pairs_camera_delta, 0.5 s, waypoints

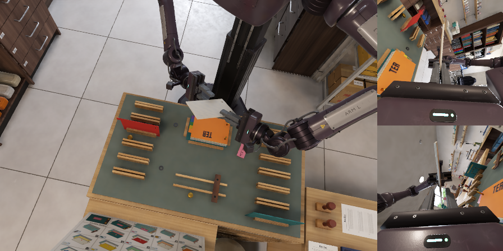R 77 -99 945, 55 56 -62, -15 79 59, 26. L 120 -38 875, -78 -46 43, 15 -80 -58, 3. Base. Camera 988, 6 -40 -91

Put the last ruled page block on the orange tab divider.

R: position x=+7 y=+7 z=-7 rotation rx=+0.1 ry=-0.1 rz=+0.0 grip=-26 | L: position x=+0 y=+0 z=+0 grip=-3 | base forward=+0 left=+0 turn_left=+0.0
